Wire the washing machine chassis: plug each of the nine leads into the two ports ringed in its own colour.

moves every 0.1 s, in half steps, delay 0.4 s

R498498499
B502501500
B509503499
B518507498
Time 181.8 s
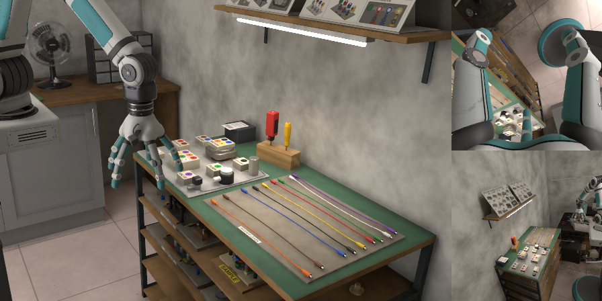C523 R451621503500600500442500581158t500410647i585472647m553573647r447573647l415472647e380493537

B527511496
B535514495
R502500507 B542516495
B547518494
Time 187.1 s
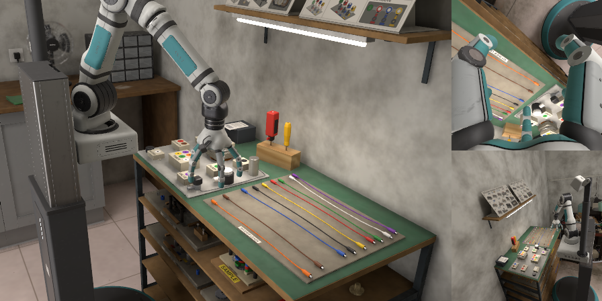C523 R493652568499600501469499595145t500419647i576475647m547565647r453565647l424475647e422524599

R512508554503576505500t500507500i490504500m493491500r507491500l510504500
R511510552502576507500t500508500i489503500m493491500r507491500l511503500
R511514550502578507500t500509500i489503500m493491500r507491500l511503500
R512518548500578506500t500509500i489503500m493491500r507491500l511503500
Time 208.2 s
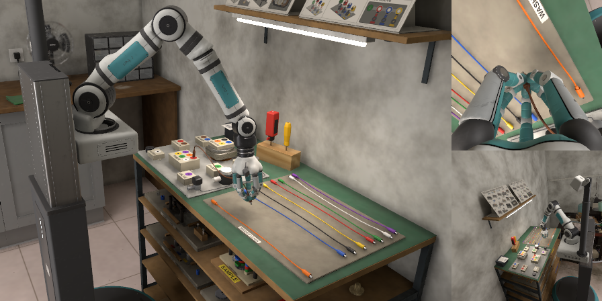C523 R523689598510598485447518583005t500488641i509496645m506507644r493508644l489497646e456545610

R460396559509538492500
R459396563511546491500
R455402568515552492500
R454408571519556492500
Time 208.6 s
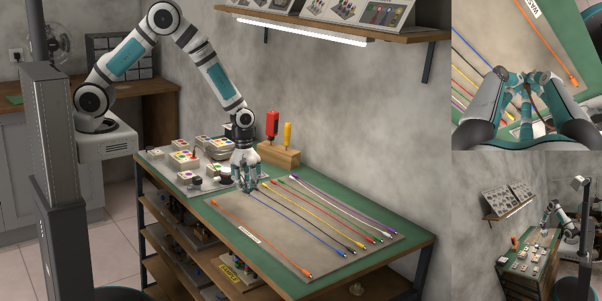C523 R521680603510598485451518585005t500488641i509496645m506507644r493508644l489497646e450539612

R450414577521560492500
R447418582523564493500t500521485l544511453
R445426587525566493500
R444434591527568496500
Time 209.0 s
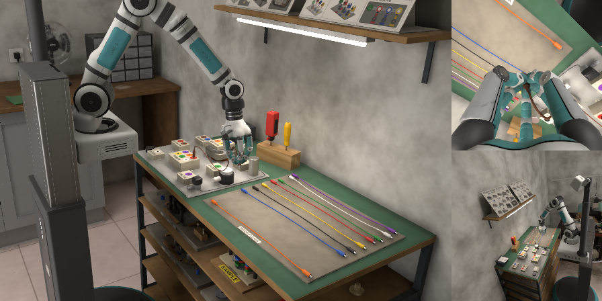C523 R512659616512599489482513597005t500488642i509496645m506507644r493508644l489497646e431527615

R442446595526572498500i459515455m476470462
R444456602525574500500
R446470603522572503500
R451484602518568504500
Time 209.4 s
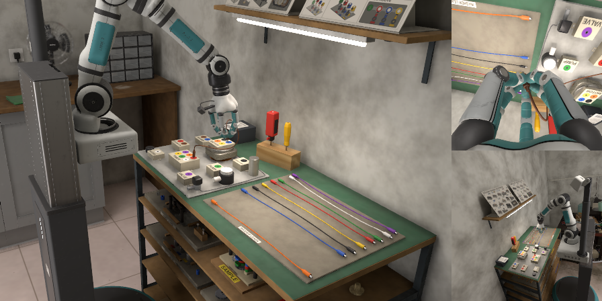C523 R502642634516599499527497596005t500488642i509496645m506507644r493508644l489496646e411520616

R455496597515566505500
R458504594511562504500
R461510590507560504500
R464518587503558503500
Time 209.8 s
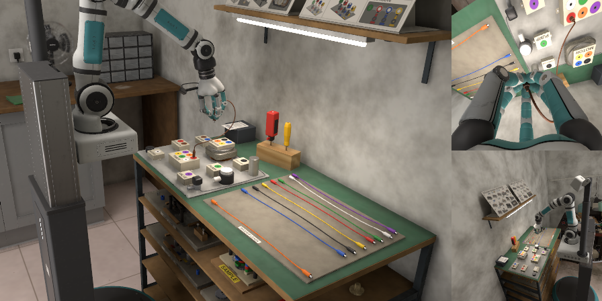C523 R490632655519598506571482568005t500488642i509496645m506507644r493508644l489496646e399518615

R464524585502558501500
R464528585501558498500
R462532587497560497500t500521485i459515454l544511452
R462538587495560496500
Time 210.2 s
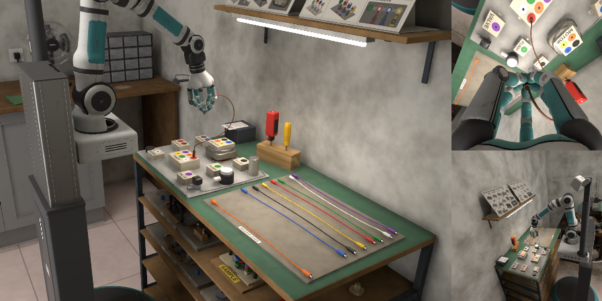C523 R481632675519598504594480527005t500488642i509496645m506507644r493508644l489496646e401518618

R461546590494560494500
R459556596493562489500
R458564598494562487500
R459568596494558486500
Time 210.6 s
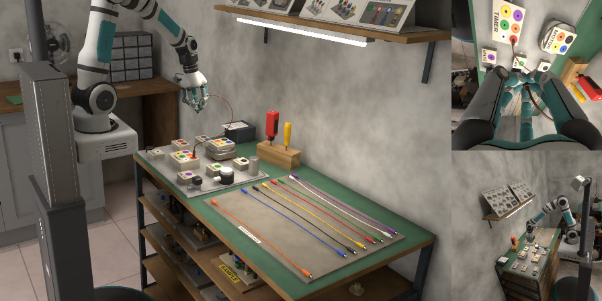C523 R473639694520598494597479486005t500488642i509496645m506507644r493508644l489496646e407521631

R459572590494552486500
R460578586496548486500
R467584571500538487500t500524480i459514455m476469460r524469461l542514455
R477590552504528489500
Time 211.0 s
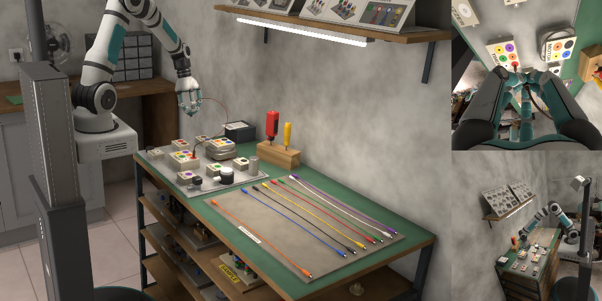C523 R464650714521596479580471447005t500488642i509496645m506507644r493508644l489496646e414531653

R486582531504518493500
R494566513
R497542503
hold
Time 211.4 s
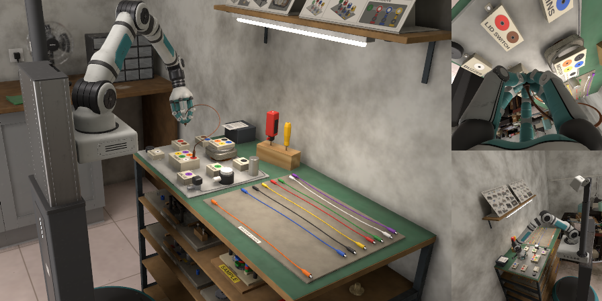C523 R456667733521592468554462425005t500488642i509496645m506507644r493508644l489496646e415549675

R499500497
hold
hold
hold
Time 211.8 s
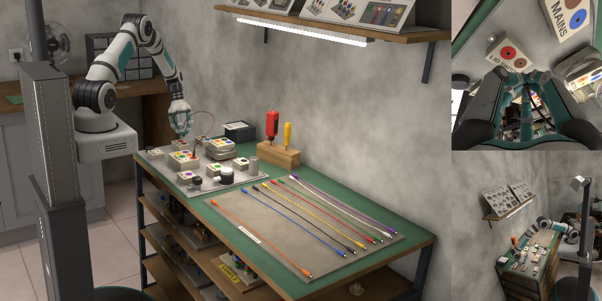C523 R454682737521592467546461421005t500488642i509496645m506507644r493508644l489497646e416559683

hold
R502498494
hold
hold
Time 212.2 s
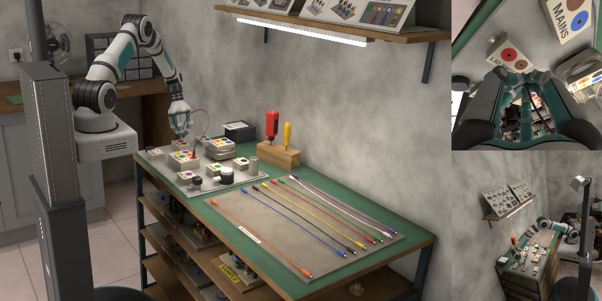C523 R454682737521592468547461421005t500488642i509496645m506507644r493508644l489497646e416559683

hold
hold
hold
hold
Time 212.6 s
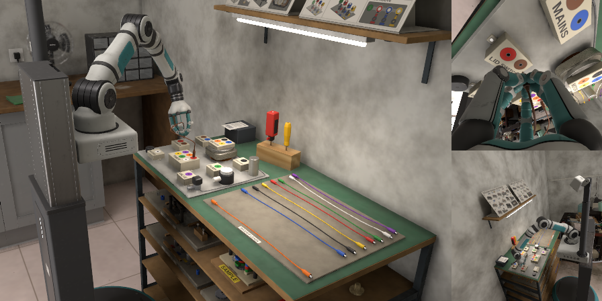C523 R455682737521592468547461421005t500488642i509496645m506507644r493508644l489497646e416559683

hold
hold
hold
R499502496502500501500
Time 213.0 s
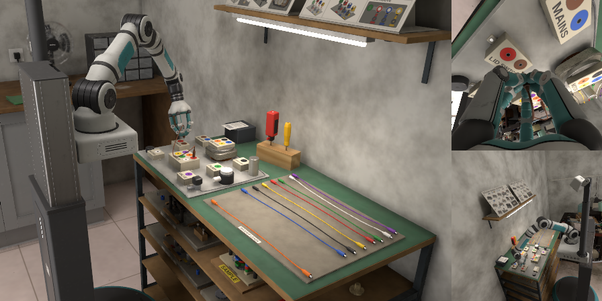C523 R455682737521592468547461421005t500488642i509496645m506507644r493508644l489497646e416559683

R499508496504500501500
R499514496
R499518496
R499516496
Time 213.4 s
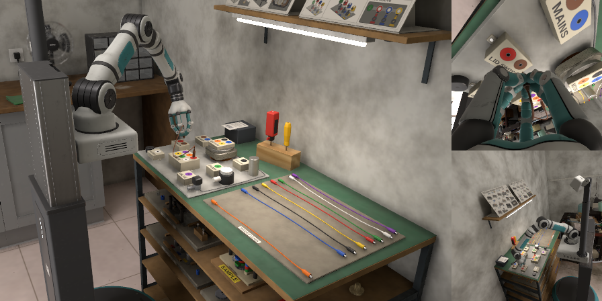C523 R455682737521592468547461421005t500488642i509496645m506507644r493508644l489497646e416559683

R501512498
R501510498
R499510497
R499510497
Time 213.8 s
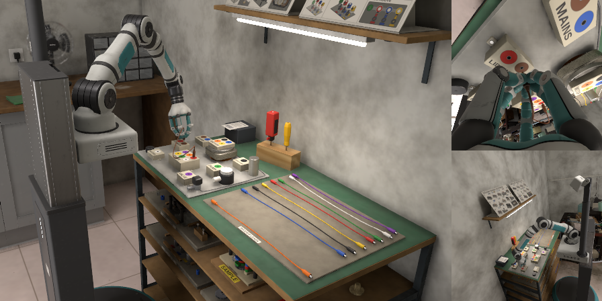C523 R455686737521593469547463420005t500488642i509496645m506507644r493508644l489497646e417560683

R499514496
R499518496
R502522494
R502524492
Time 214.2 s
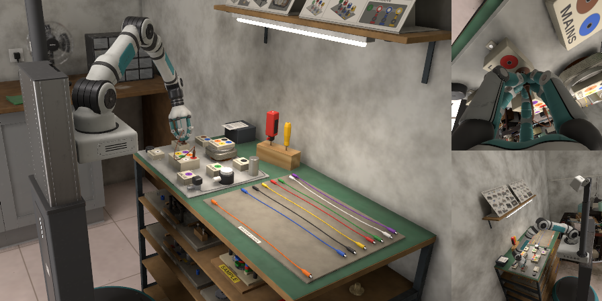C523 R455688737521593469547463420005t500488641i509496645m506507644r493508644l489497646e417562684

R502528492
R502528492
R503526490499500502500t500522483i460513457l543510457
R501514492
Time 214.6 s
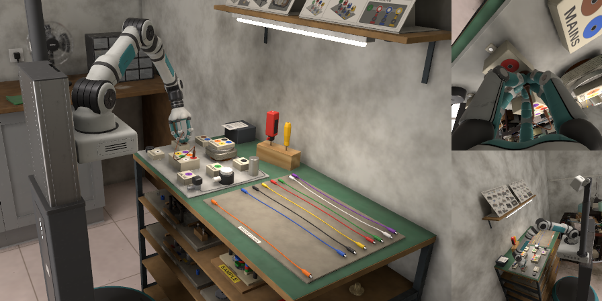C523 R455690737521593469547463420005t500489641i509497645m506507644r493508644l489497646e417563685

R500502494
R499500496
hold
hold
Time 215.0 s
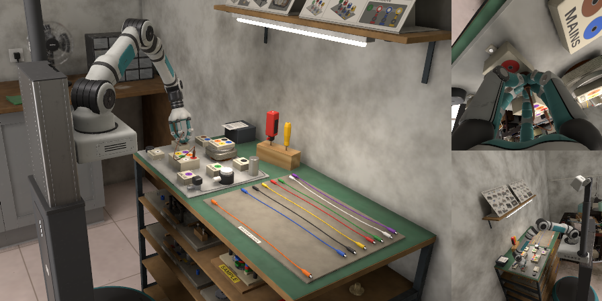C523 R455691737521593470547463420005t500490640i509498645m505508644r494509644l489499645e418564685

R499496496
R499494496
R499494496
hold
R499494496
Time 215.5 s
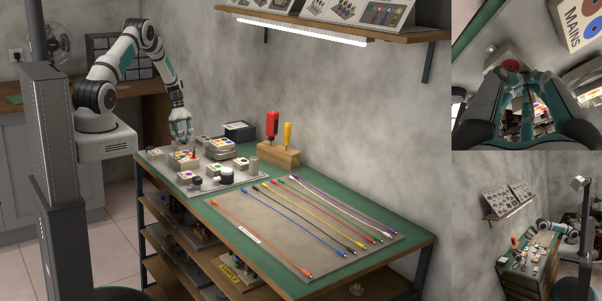C523 R455691737520593469547463420005t500489641i509497645m505508644r494509644l489498645e418563685

hold
Ri460513457m477469461r523468461
Rt500516489i469510471m482476474r518476474l533509470
Rt500500499i492503492m496495493r504494493l510502491
Rt500489505i511497501m507510502r493509502l491496500
Rt500487505i514496502m509513503r491511503l488495501
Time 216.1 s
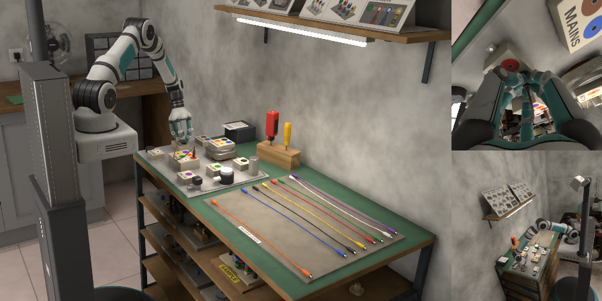C523 R455690737520593470547463420005t500489641i509497645m506507644r494509644l489497645e417562685

Rt500487505i515496502m509514504r491513503l487495502
Rt500494502i509498501m505507502r495507502l492497502
Rt500498501i503499501m501502501r499502501l498499501
Ri499500500m499499500
R498494499r501499500
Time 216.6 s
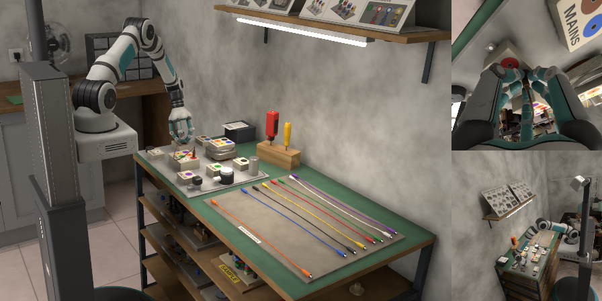C523 R455690736520593469547463420025t500478646i518494646m512516645r488516645l481494645e417562684

R496486501
R496464501
R497442497t500501500
R500414494
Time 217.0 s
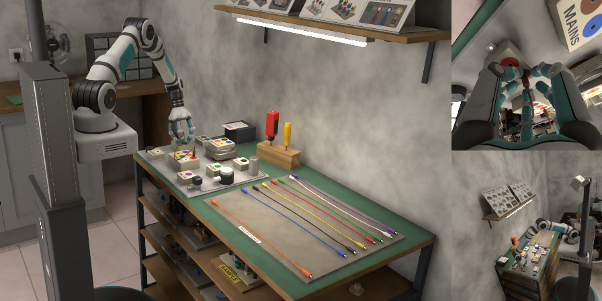C523 R455690737520593469547463420033t500477646i524492647m514520647r485520647l476492647e417562684

R502396486
R508392467502506501500
R516404442504514501500
R527434414503524503500
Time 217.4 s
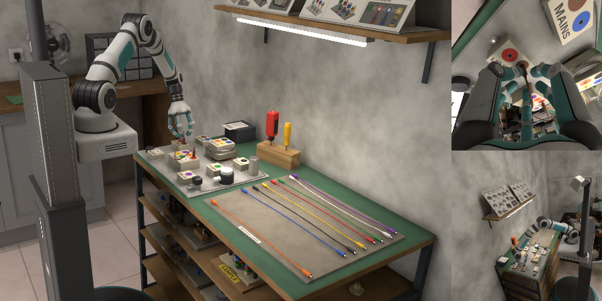C523 R454681737521593469547463420033t500476647i523492646m514520647r486520647l477492647e416558682

R533466391505530504500
R536490379505532504500
R536500379505532504500
R535514383503532503500
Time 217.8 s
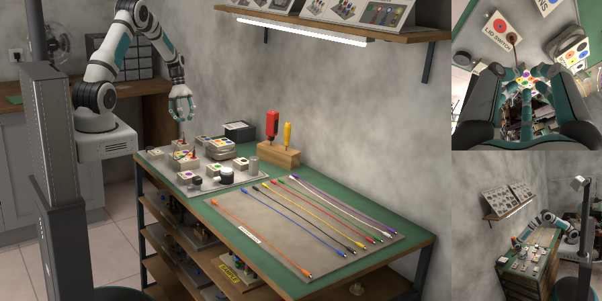C523 R457660729518594471542466416032t500476647i523492646m514520647r486520647l477492647e415544671

R533526391501528503500
R524540411501520503500
R516544438499512502500
R508530469
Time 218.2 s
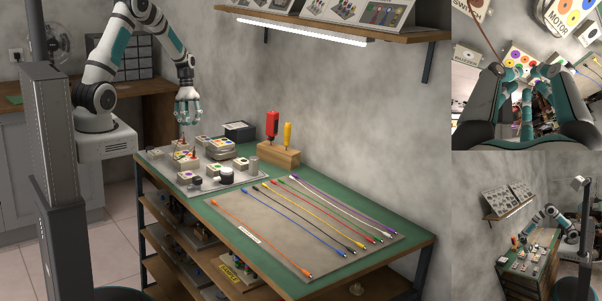C523 R464659704508595471522470407032t500476647i523492646m514520647r486520647l477492647e418534656

R502510488
R499500497501500498500
hold
hold
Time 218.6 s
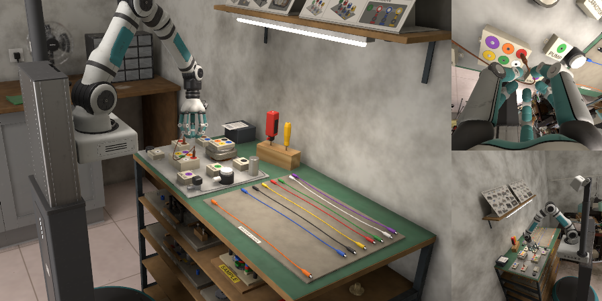C523 R469667687502596471510471405032t500476647i523492646m514520647r486520647l477492647e423533651

R503520499
R503542499
R501550498
R501544498
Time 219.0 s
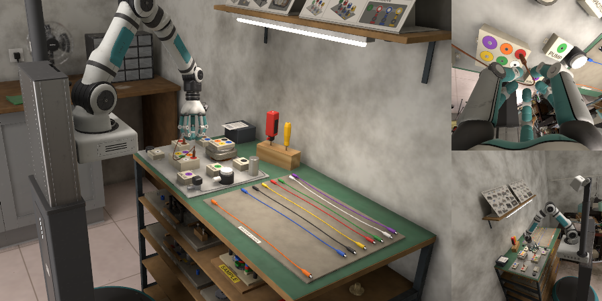C523 R469668687503596471509471405032t500476647i523492646m514520647r486520647l477492647e424533651

R499538497
R499532496
R499526497
R499522497
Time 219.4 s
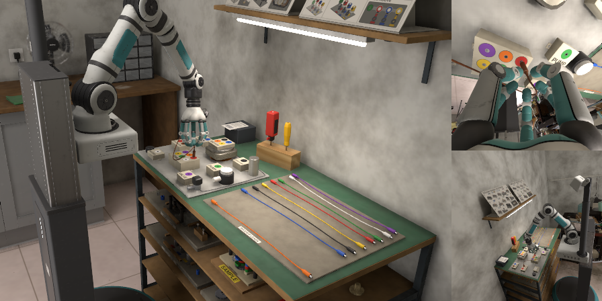C523 R469676687503596471509470405032t500476647i523492646m514520647r486520647l477492647e427537655

R499512497
R501506498
hold
hold
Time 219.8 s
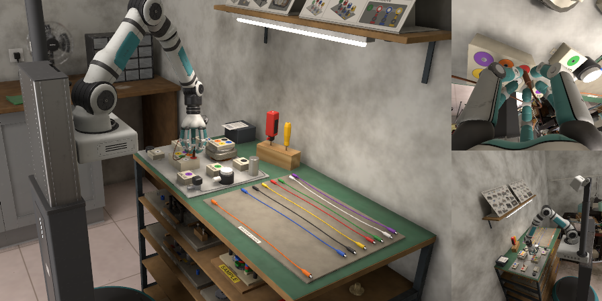C523 R469683687503596471509471405032t500476647i523492646m514520647r486520647l477492647e429541658

hold
Rt500504500i497501500m498497500r502497500l503501500
Rt500505500i496502500m497496500r503496500l505502500
Rt500505500m497496500r503496500
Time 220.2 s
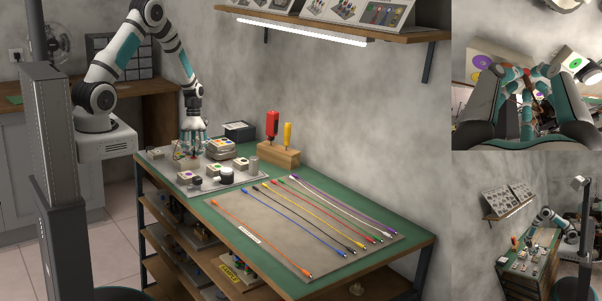C523 R469685688503596471509471405032t500476647i523492646m514520647r486520647l477492647e430542659

Rt500505500i496502500m497496500r503496500l505502500
Rt500505500i496501500m497496500r503496500l505502500
Rt500505500i496501500m497496500r503496500l505502500
Rt500505500i495501500m497495500r503495500l506502500
Rt500505500i495501500m497495500r503495500l506502500
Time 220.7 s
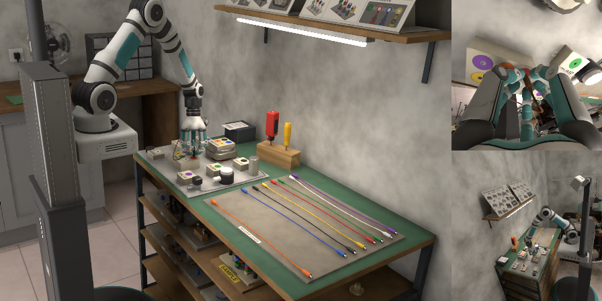C523 R469685688503596471510471405023t500481647i520494646m512516647r488516647l481494647e430542659

Rt500505500i495501500m496495500r504495500l506502500
Rt500501499i495502500m499499499r501499499
Rt500500499i495502500l501500499
Ri494502499
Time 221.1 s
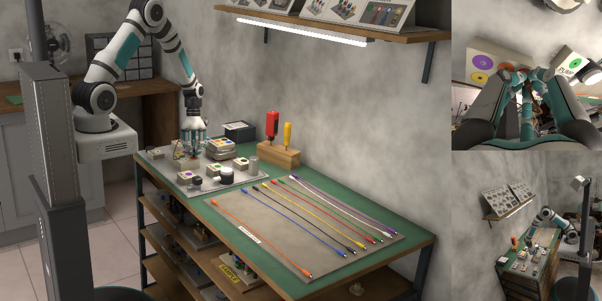C523 R469685687503596471510471405014t500487647i516495647m509513647r491513647l486496647e430542659

Rt500510495i489503493m491488492r508488492l513504492
Rt500522486i473509478m481474478r519474478l531510477
Rt500528481i467511469m477468470r524468469l538512468
Rt500526481m478470471r523470470
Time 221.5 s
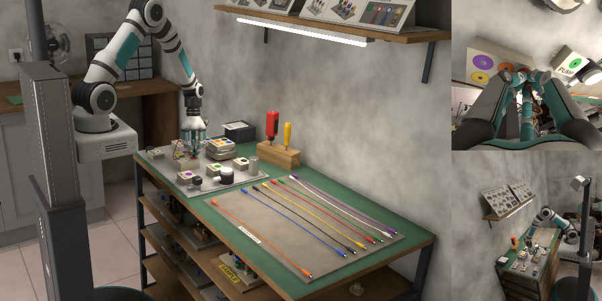C523 R469684688503596471510471405012t500487647i512496648m509512648r492512648l488496648e430542659

Rt500528478i465512465m476468466r524468465l539513463
Rt500531475i462513460m474466459r526465459l542514457
Rt500533471i459514454m472464453r528463453l544514451
Rt500533472
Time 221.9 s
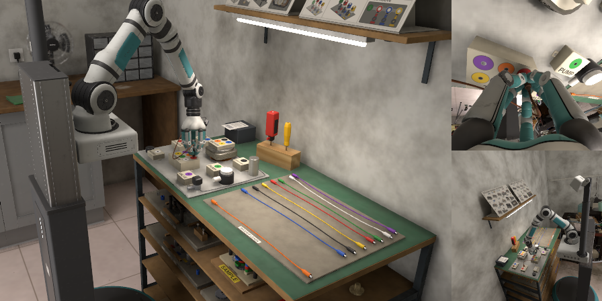C523 R469685688503596471510471405006t500490646i509496646m507509647r493509647l490497647e430542659

Rl544514452
R499496496
R499488497
R500476500t500531475i460513458m473465458r526464457l542514456
R501466511500498500500t500526481i465511467m476469467r523468467l537512466
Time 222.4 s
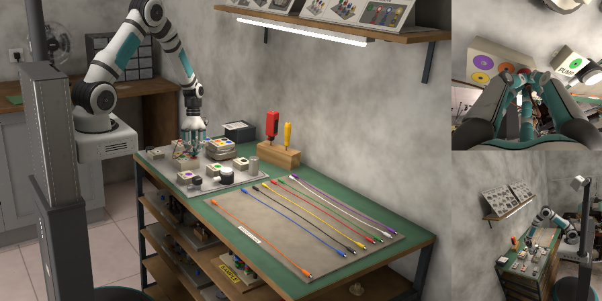C523 R469685688503596471510471405006t500491646i509497646m507509647r493509647l490497647e430542659

R501460523500496500500t500524483i468510471m477471471r522470470l535511470
R503464549500492500500i467510470l535511469
R505470575500486500500l535512469
R509480597500480500500
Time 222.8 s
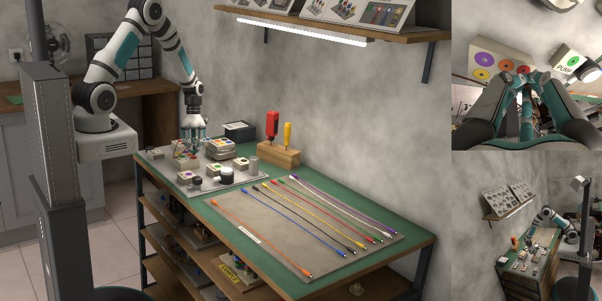C523 R469681688503596471510471405006t500491646i509497646m507509647r493509647l490497647e429540658

R507490609503476499500
R508494614503474499500
R508496614501474498500
R510498614501472496500
